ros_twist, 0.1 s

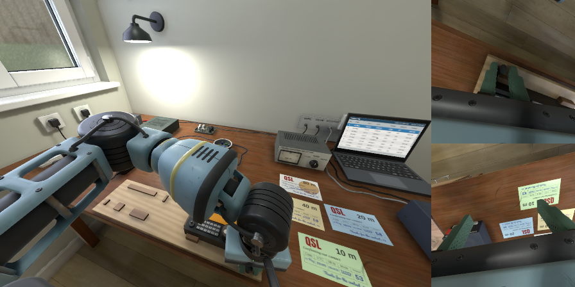R 412 -317 193, 0 0 -100, 0 100 0, 110. L 384 -4 26, 0 0 -100, -19 98 0, 20. Base. Camera 241 28 438, 80 26 -53, 31 -95 0

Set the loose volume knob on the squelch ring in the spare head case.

right_twist: {linear: {x: 0.000, y: 0.000, z: 0.000}, angular: {x: 0.00, y: 0.00, z: 0.00}}
right_gripper: {position: 0.110}
left_twist: {linear: {x: 0.000, y: 0.000, z: 0.000}, angular: {x: 0.00, y: 0.00, z: -0.04}}
left_gripper: {position: 0.020}
cmd_vel: {linear: {x: 0.000, y: 0.000}, angular: {z: 0.00}}
